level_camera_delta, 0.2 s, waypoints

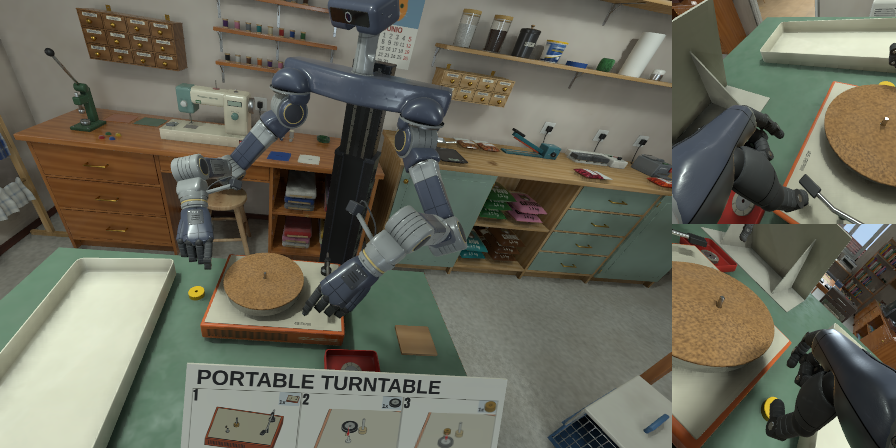R -239 538 556, 11 98 -15, 32 -18 -93, 27, tips 16 18 110, 16 76 109, 6 43 73, -10 40 66, -21 39 59. L 41 489 433, -25 92 30, 66 -6 75, 49, tips 15 -4 125, 15 -91 126, 6 -44 74, -10 -40 66, -22 -39 59. Base. Camera 634, 8 56 82, 99 -14 0

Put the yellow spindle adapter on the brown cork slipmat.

R475530483512499509505t500497499i500504500m500500501r500500501l500500500 L530498501492489489502t500502500i500499500m500500500r500500500l500500500 B500500500
